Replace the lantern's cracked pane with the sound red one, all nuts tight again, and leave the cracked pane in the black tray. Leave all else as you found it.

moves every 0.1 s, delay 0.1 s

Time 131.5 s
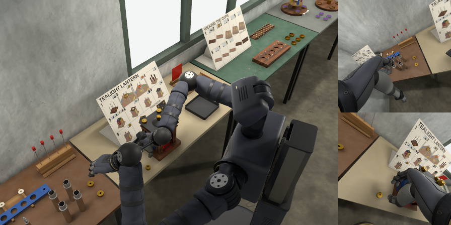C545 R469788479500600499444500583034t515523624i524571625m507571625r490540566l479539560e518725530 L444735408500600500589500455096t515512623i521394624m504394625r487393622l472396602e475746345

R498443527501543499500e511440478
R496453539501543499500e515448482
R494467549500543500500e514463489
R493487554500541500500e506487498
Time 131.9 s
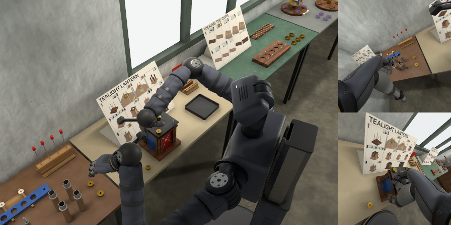C545 R469767488500600500496500600034t515523624i524571625m507571625r490540566l479539560e522700521 L445735408500600500589500455096t515512623i521394624m504394625r487393622l472396602e475746345

R494505553500539500500e498509507
R495517541501531500500e493519508
R497521527501523500500e493520506
R499514512501513500500
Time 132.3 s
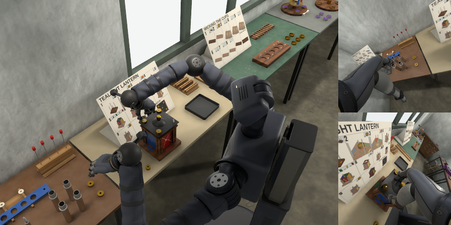C545 R466765512500600499557501582034t515523624i524571625m507571625r490540566l479539560e522701523 L444735408500600500589500455096t515512623i521394624m504394625r487393622l472396602e475746344

hold
hold
hold
hold
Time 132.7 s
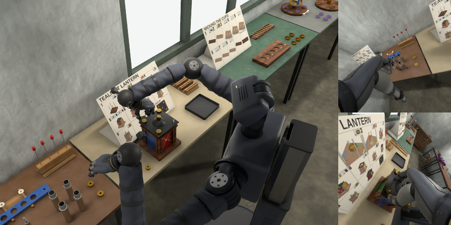C545 R466768515500600500566500575034t515523624i524571625m507571625r490540566l479539560e521704523 L445735408500600500589500455096t515512623i521394624m504394625r487393622l472396602e475746345

hold
R500506500t500504500i500496500m500496500
R500513499
R499516499t500504500i500496500m500496500
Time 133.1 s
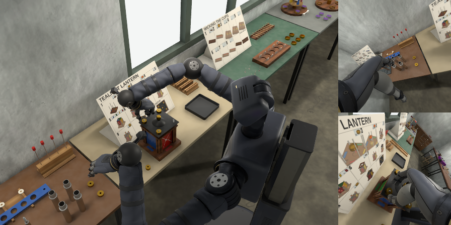C545 R466768515500600500566500575033t515523624i524571625m507571625r490540566l479539560e521704523 L444735408500600500589500455096t515512623i521394624m504394625r487393622l472396602e475746345

R499515500t500503500i500496500m500496500
R500509500t500503500i500496500m500496500
R501503500t500503500i500496500m500496500
Rt500503500i500496500m500496500
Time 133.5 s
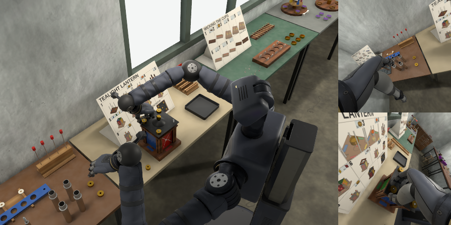C545 R465775515500600500566500575022t515528624i524565625m507565625r490540566l479539560e520707523 L444735408500600500589500455096t515512623i521394624m504394625r487393622l472396602e475746345

Rt500499500i500496500m500495500
R500500501499499500500t499500500i499500500m499500500
R500500500499498500500t500506499i499498500m499498499l500500499
R500500500500496500500t501514497i499496499m500496498r500500497l500500497
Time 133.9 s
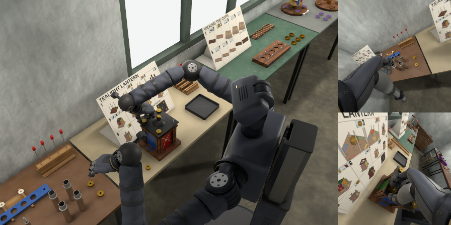C545 R465775515500600499565500576021t515527624i524562625m506563625r490540566l479539560e520707524 L445735408500600500589500455096t515512623i521394624m504394625r487393622l472396602e475746345

R500500500501492500500t502517495i499493498m500493497l501500497
R500500500500484500500r500500497
R500500500500477500500t501516495i499491497m500492497r500500497l501501497e508489507
R500500501500475500500
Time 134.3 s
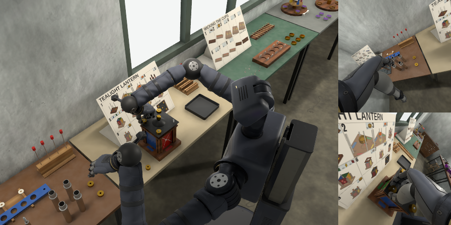C545 R465775514500600500551500586017t516531624i523563626m506562625r490540563l479539557e521706525 L445735408500600500589500455096t515512623i521394624m504394625r487393622l472396602e475746345

R500500501500477500500t500515496r500500497
R500500500500486500500r500500497l500500498
hold
Rr499501497l500500498
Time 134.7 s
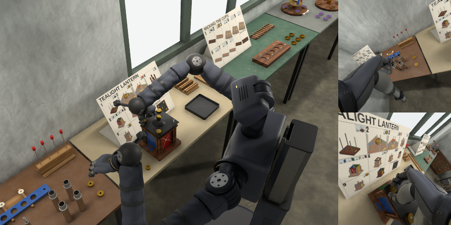C545 R466775515500600500527500596017t516530624i524562625m507561625r491540560l479540554e524702528 L445735408500600500589500455096t515512623i521394624m504394625r487393622l472396602e475746345

hold
R500500500500498500500
R500500501500490500500t499516495r500501499l500501499e505494503
R500500501500480500500
R500500501500465500500e516495523
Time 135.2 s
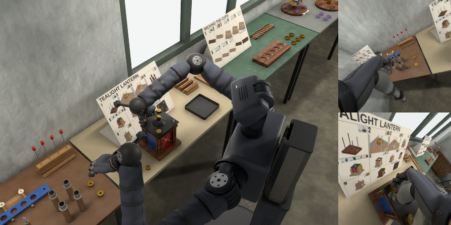C545 R465775515500600500520500598017t515530624i524562625m507561625r490541557l479540552e525701529 L444735408500600500589500455096t515512623i521394624m504394625r487393622l472396602e475746345

R500500501499452500500t500513496i499493498m499495498r500502499l500501499
R500500501499446500500t500512497i499494498
R500500501500446501500t501514496
R500500500500446501500t500516496i499493498m500494498
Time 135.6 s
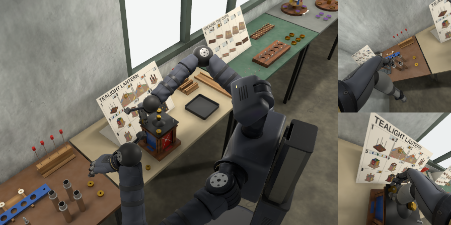C545 R465775515501600500457501590017t515529624i524562625m506561625r490543556l478542551e534699541 L445735408500600500589500455096t515512623i521394624m504394625r487393622l472396602e475746344

R500500500499446500500t500517495e536509537
R500500501499448500500i499492498
R500500501499451501500
R500500501499456501500e521515520
